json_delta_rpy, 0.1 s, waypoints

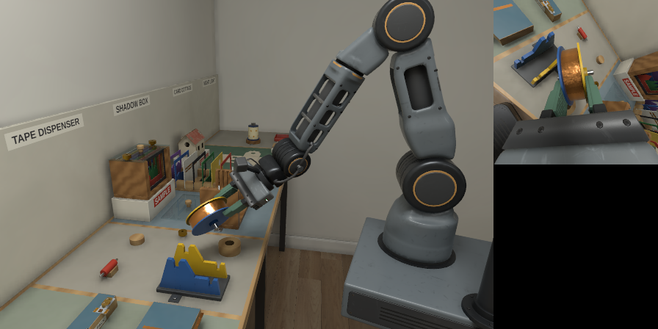R 470 140 1016, 67 45 -58, 73 -32 60, 32. Base. Camera 110 750 1361, 42 -85 -33, -90 -45 0

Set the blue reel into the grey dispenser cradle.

{"arm": {"position": {"x": 6.4, "y": 21.2, "z": 17.9}, "rotation": {"roll": 3.7, "pitch": 9.8, "yaw": -11.3}, "grip": 0.30}, "base": {"forward": 0.9, "left": 0.0, "turn_left": 0.0}}
